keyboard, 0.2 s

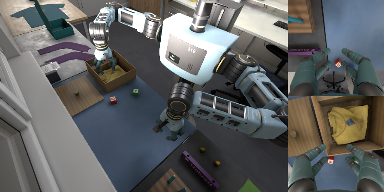R -189 564 647, 0 100 0, 85 0 53, 48, tips 19 -32 131, 19 32 131, -19 32 131, -19 -32 131. L 121 560 270, 0 100 0, -61 0 79, 26, tips 19 21 131, 19 -21 131, -19 -21 131, -19 21 131. Base. Camera 716, 3 78 63, 100 -4 0

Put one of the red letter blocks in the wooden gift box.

R> d9 s26 e2 x9 thumb 0 1 0 index 0 -1 0 middle 0 -1 0 ring 0 2 0
